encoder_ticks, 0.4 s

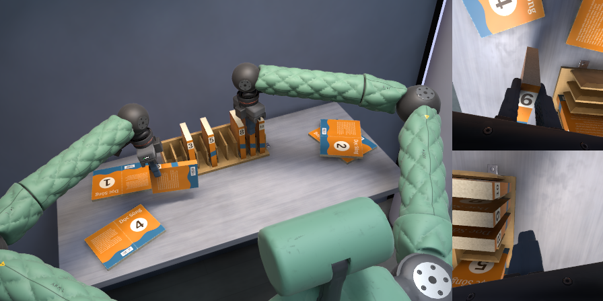R joints 105 37 -90 100 101 -98 -44, 777 -117 175, 2 -4 -100, -95 -30 -1, 0. L joints 112 51 -99 108 110 -87 -42, 727 218 161, -2 -14 -99, 99 -14 0, 20. Torso joints 453. Base. Camera -277 253 1067, 73 -19 -66, -32 -95 -8
3241,2468,1029,3183,3197,930,1546,0,3325,2628,916,3280,3301,1059,1575,20,453,0,0,2048

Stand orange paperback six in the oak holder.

3250,2580,1026,3210,3207,920,1632,0,3367,2515,897,3325,3153,980,1308,14,454,0,0,2048
